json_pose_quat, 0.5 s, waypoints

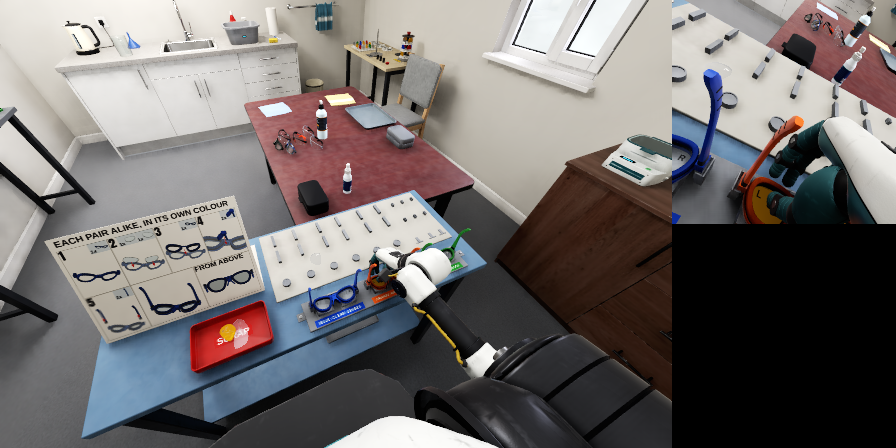R 395 -311 39, 7 19 -98, 100 -5 6, 11, tips 14 34 124, 24 60 125, 6 60 125, -10 43 57, -22 41 51. Base. Head -23 47. Camera 63 -36 714, 63 -26 -73, -39 -92 0
{"arm": {"position": [0.395, -0.311, 0.039], "rotation": [0.045, -0.718, -0.688, -0.091], "gripper": 0.011, "thumb": [0.014, 0.034, 0.124], "index": [0.024, 0.060, 0.125], "middle": [0.006, 0.060, 0.125], "ring": [-0.010, 0.043, 0.057], "little": [-0.022, 0.041, 0.051]}, "base": [0.000, 0.000, 0.000], "head": [-0.400, 0.822]}

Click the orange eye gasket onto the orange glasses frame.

{"arm": {"position": [0.395, -0.311, 0.050], "rotation": [0.048, -0.725, -0.681, -0.091], "gripper": 0.013, "thumb": [0.014, 0.033, 0.124], "index": [0.024, 0.061, 0.125], "middle": [0.007, 0.062, 0.125], "ring": [-0.010, 0.041, 0.064], "little": [-0.021, 0.040, 0.057]}}
